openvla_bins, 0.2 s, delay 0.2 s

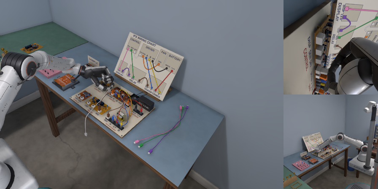R -195 -35 1273, 66 75 -7, 62 -49 61, 0, tips 24 61 154, 26 76 155, 9 61 93, -14 58 83, -30 58 75. Base. Camera 1719, 11 -74 -66

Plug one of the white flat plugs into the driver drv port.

128 131 129 128 128 128 1 128 128 128 128 128 128 128 129 127 128 129 128 128 128 128 128 128 128
